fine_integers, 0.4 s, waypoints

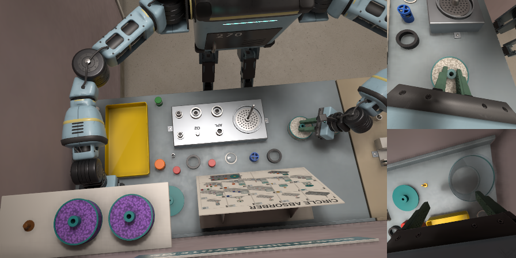R 627 -514 124, 24 0 -97, 1 -100 0, 110. L 408 221 46, -21 -58 -79, -94 34 0, 20. Base. Camera 736 -205 1133, -31 0 -95, 7 100 -2
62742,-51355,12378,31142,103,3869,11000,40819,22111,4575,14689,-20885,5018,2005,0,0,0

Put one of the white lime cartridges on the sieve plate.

62740,-51333,12368,31143,104,3868,11000,40663,21276,7506,14650,-21026,4897,1267,-48,-8,1
